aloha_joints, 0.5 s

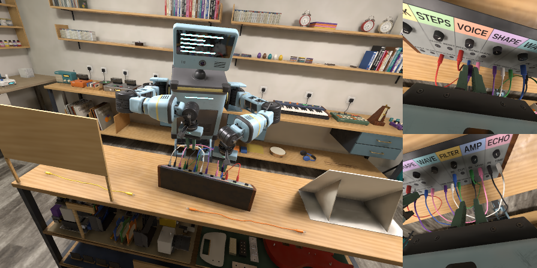R joints 115 24 -92 103 106 -88 -82, 408 -51 212, -15 6 -99, -34 -94 0, 19. L joints 112 22 -103 86 102 -86 -138, 488 110 136, -16 6 -99, -34 -94 0, 11. Torso joints 475. Base. Camera 1209 -111 719, -87 12 -47, 9 99 8
[1.956, 0.392, -1.800, 1.502, 1.780, -1.505, -2.416, 0.10, 1.999, 0.418, -1.603, 1.794, 1.854, -1.535, -1.423, 0.17, 0.475, 0.000, 0.000, 0.000]

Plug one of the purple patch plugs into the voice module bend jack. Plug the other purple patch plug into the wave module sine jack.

[1.916, 0.356, -1.809, 1.432, 1.754, -1.490, -2.436, 0.00, 1.999, 0.418, -1.603, 1.794, 1.854, -1.535, -1.423, 0.17, 0.475, 0.000, 0.000, 0.000]
